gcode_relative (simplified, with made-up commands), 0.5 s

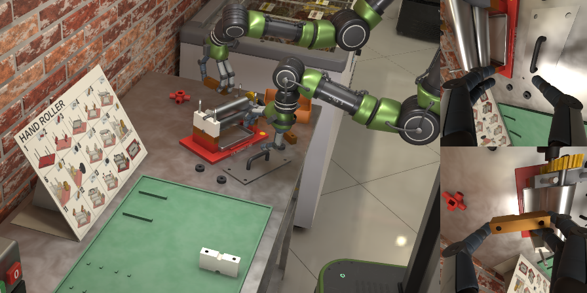R 685 -117 1002, -1 0 -100, -75 66 1, 74, tips 0 -42 145, 12 60 146, -12 38 147. L 531 96 963, 47 -38 -80, -62 50 -60, 62, tips 0 40 145, 12 -39 147, -12 -39 146. Base. Camera 531 1581 1859, 6 -84 -54, -99 -11 7

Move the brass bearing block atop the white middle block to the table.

T1 G91 G1 X-2.7 Y-87.4 Z-74.3 A0.2 B-0.3 C-0.8 S59.0
T1 M100 (index) 0.0 -1.3 0.2
T1 M100 (middle) 0.0 0.0 -0.9
T2 G91 G1 X-0.2 Y-0.3 Z0.1 A0.0 B0.0 C0.0 S61.9
